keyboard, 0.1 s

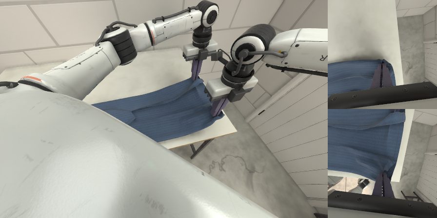R 207 366 246, 9 100 2, 97 -9 24, 3. L 160 368 467, 9 100 2, 97 -9 23, 4. Base. Head 31 54. Camera 471, 0 81 58, 100 0 0

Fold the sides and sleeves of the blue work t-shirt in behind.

L> r1 x4
